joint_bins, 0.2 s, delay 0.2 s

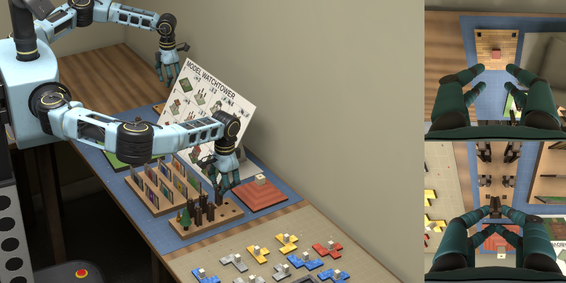R joints 96 63 -107 85 -86 78 102, 509 -391 104, 0 0 -100, -16 99 0, 11, tips 19 -13 130, 19 14 131, -19 6 128, -19 -5 127. L joints 102 37 -113 70 -76 78 -52, 579 253 144, 0 0 -100, 13 -99 0, 34, tips 19 25 131, 19 -25 131, -19 -25 131, -19 25 131. Torso joints 692. Base. Camera -178 -1845 1305, 34 77 -54, 91 -41 0

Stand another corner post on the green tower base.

128 117 132 145 128 131 123 1 128 127 128 128 129 129 128 129 128 128 127 128 128 128 128 128 128 128 128 78 128 128 128 128 128 128 128 128 128 128 128 128 128 128 128 128
